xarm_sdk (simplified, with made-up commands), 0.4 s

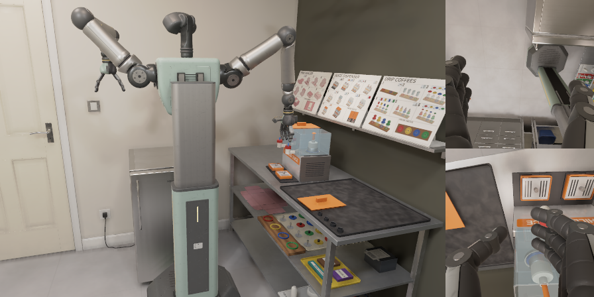R 80 -607 285, 1 -8 -100, 100 -5 2, 30, tips 0 -25 145, 23 23 147, 0 23 147, -23 23 147. L 392 400 564, 0 0 -100, 0 -100 0, 126, tips 0 76 145, 23 -74 147, 0 -74 147, -23 -74 147. Base. Camera -1556 264 728, 93 -26 -27, -27 -96 1
right.set_servo_cartesian([79.5, -607.4, 284.9, 179.0, 4.4, 86.9])
right.set_gripper_position(204)
right.move_thumb(0.0, -25.2, 144.6)
right.move_index(23.0, 22.7, 146.6)
right.move_middle(0.0, 22.7, 146.9)
right.move_ring(-23.0, 22.6, 146.9)
left.set_servo_cartesian([391.9, 399.5, 564.0, 179.9, 0.1, 0.0])
left.set_gripper_position(850)
left.move_thumb(0.0, 75.7, 144.9)
left.move_index(23.0, -74.1, 146.5)
left.move_middle(0.0, -74.1, 146.5)
left.move_ring(-23.0, -74.1, 146.5)
base.move(0.0, 0.0, 0.0)

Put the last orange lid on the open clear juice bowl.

right.set_servo_cartesian([0.1, -596.9, 228.1, 179.2, 3.0, 88.3])
right.set_gripper_position(203)
right.move_thumb(0.0, -25.0, 144.6)
right.move_index(23.0, 22.8, 146.5)
right.move_middle(0.0, 22.4, 146.9)
right.move_ring(-23.0, 22.6, 146.8)
left.set_servo_cartesian([391.8, 399.5, 564.1, 179.9, 0.2, 0.0])
base.move(0.0, -0.1, 0.0)
